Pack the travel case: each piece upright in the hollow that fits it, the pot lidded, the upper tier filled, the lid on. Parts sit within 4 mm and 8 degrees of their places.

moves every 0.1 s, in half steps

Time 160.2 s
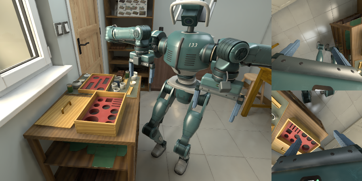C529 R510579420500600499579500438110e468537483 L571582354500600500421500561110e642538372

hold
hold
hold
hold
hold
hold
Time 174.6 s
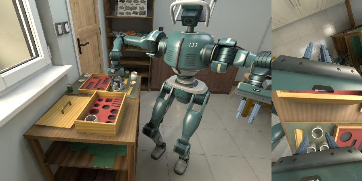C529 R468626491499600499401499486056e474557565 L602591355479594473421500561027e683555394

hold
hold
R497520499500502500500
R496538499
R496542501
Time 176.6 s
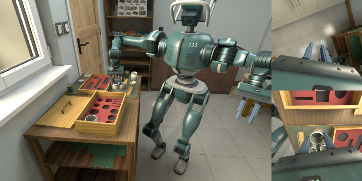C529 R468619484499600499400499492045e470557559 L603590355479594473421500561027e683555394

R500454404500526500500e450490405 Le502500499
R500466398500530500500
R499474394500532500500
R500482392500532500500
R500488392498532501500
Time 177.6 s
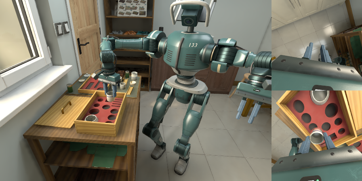C529 R468608425500600500413500549045e458554500 L602591355479594473421501561027e683555394

R498512393499528503500
R499518396498524501500
R498524411498516501500
R497528431
R497542461499502503500
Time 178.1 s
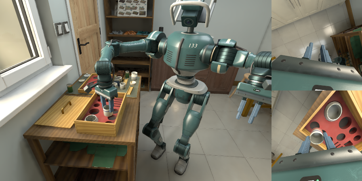C529 R468613400500600500423500564045e468556475 L602591355479594473421500561027e683556394

R497552486
R497552499
R497542503
R498524501
R498506501
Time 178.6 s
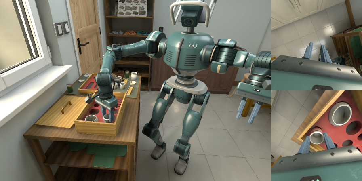C529 R468624398499600500423500564045e470562473 L602591355479594473421500561027e683556394

hold
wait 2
R500502500
R500504500
R501508502
R503510501
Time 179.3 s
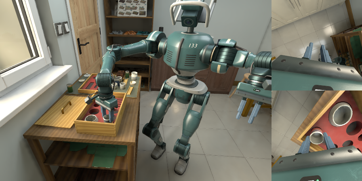C529 R468625398499600500423500564045e470562473 L602591355479594473421500561027e683556394

R500510500
R500508500
R500508500
R500508500
R500510500
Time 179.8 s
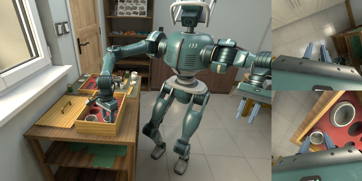C529 R468628398499600500423500564045e470563473 L602591355479594473421500561027e683556394

R500510500
R500508500
R500508500
hold
hold
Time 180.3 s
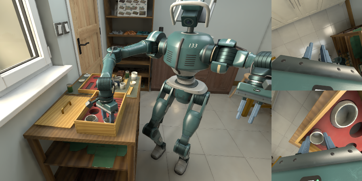C529 R468630398499600500423500564045e470564473 L603590355479594473421500561027e683556394

hold
hold
R500502500
R500504500
hold
hold
R500500500
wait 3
R500500500500500500510
R500500500500500500505
hold
hold
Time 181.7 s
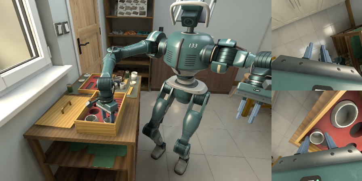C529 R468630398499600500423500564050e470564473 L602591355479594473421500561027e683556394

R500494500
R500476500
R499462503
R496458508
R489464523
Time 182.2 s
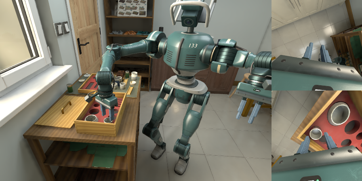C529 R467622400499600500423500564050e469561474 L603591355479594473421500561027e683556394

R479474548
R468484571498502501497
R461492588498504501500
R458494596498506501497
R456496596498508501500
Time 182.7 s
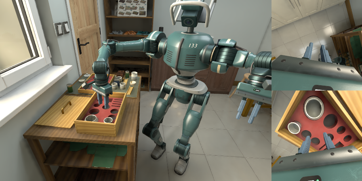C529 R457619421498600497426500567044e460558495 L602591355479594473421500561027e683556394

R456498596497508503497
R456498598497510503500
R456500598497512503496
R456502596496512506500
R456502596496512506497
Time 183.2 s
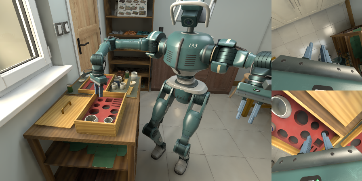C529 R445619448493600493433500574034e457558524 L602591355479594473421500561027e683556394

R456502596497512503500
R456502596497510503497
R456504596496510506500
R456504596496512506497
R456502596498512505500
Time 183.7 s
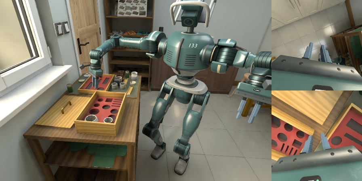C529 R433619475487599490442500581028e464558549 L602591355479594473421500561027e683556394

R456504596498512505500
R456506596496512506500
R454504597496512506497
R454504597496512506500
R456506596498512507500e540502547 Le502500499
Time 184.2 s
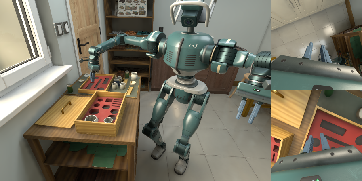C529 R421621503481597489451501587025e475557566 L602591355479594473421500561027e683556394

R456506596498510507500e537506540
R453506595496510506500
R454508599498512505500
R454508599498512507500
R454508597498512507500
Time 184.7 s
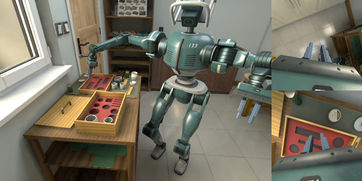C529 R408623530474596488461500592025e484557575 L602591355479594473421500561027e683556394

R456508596498512507500e518506515
R456510596498512507500e512510511 Le499504498
R454510599498510507500
R454510597498508505500
R457514594499506504500
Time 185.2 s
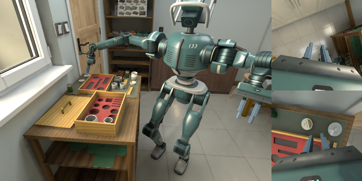C529 R396626557468594489469501595025e486559577 L602590355479594473421500561027e683556394

R459516589
R463518577501502502500
R474518554
R485516531
R494508513
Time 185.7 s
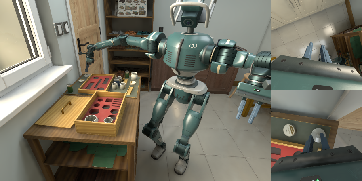C529 R389630572467594489470500595025e480560571 L602591355479594473421500561027e683556394

hold
hold
hold
hold
R501518502
R501534502501502502500
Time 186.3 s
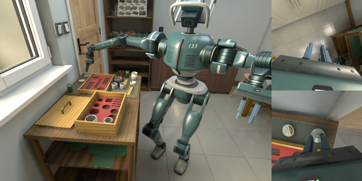C529 R389632572467594490470500596025e479560571 L603591355479594473421500561027e683556394

R500536500
R501530502
R501516502
hold
R500500500
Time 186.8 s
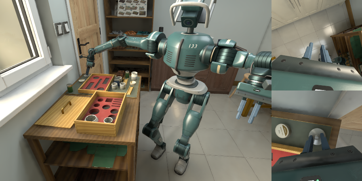C529 R389638572466594490471500596025e478561569 L602591355479594473421500561027e683556394

R500500500500500500483
hold
hold
hold
R500498500
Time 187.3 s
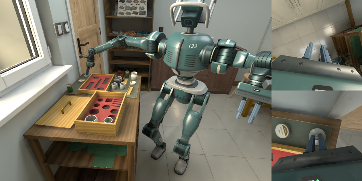C529 R389638572466594490471500596014e478561569 L602591355479594473421500561027e683556394

R499482498
R502462493
R510446473499500498500e525498523
R517440452e532498529
R521444429
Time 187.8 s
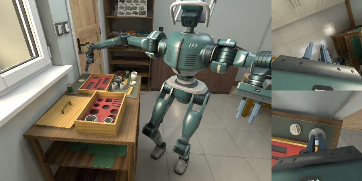C529 R391626565467594490471500596014e483560574 L602590355479594473421500561027e683556394

R528454416
R530464406500502500500
R531470402
R533476401499502498500
R532480399499504498500e489500493
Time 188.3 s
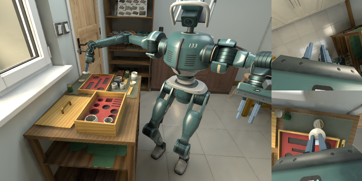C529 R400617538466594491473499596014e486557576 L602591355479594473421500561027e683556394

R532482399e485504488
R532484399500502500500e479502484
R532486399500504500500e475498477
R532488399e468500471
R534490399499504498500
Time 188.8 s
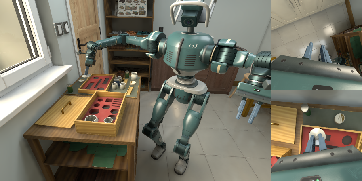C529 R409612510466594492476499597014e479557571 L602591355479594473421500561027e683556394

R535492401
R533492401500502500500
R532494399498502501500
R532494399500504500500
R532496399
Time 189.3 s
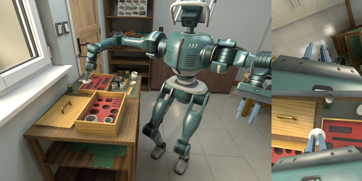C529 R418610483466594493479500598014e468558557 L602591355479594473421500561027e683556394

R532498399500502500500
R532498399498504501500e464496422
R532498399e468494416
R532500399500502500500e470496411
R532504399500502500500e476500409
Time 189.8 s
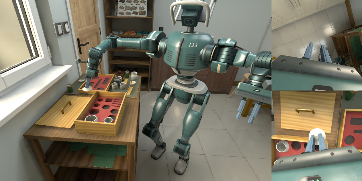C529 R427610454466594494482500598014e459557535 L603591355479594473421500561027e683555394

R534504399500504500500e486500405
R534504399e491500403
R533506401500502500500
R533510401498502501500
R532512399498502501500
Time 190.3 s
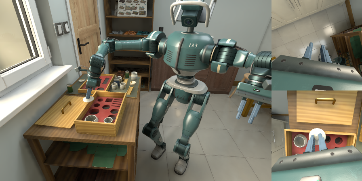C529 R436612427466594495485500599014e457558507 L602591355479594473421500561027e683556394

R530516400
R530522405498502501500
R527528420
R519532440
R509534467
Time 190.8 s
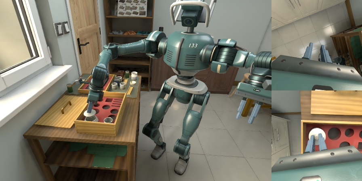C529 R443620405466594495486501599014e464562484 L603591355479594473421500561027e683556394

R503534490
R500520500
hold
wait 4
R499498498
hold
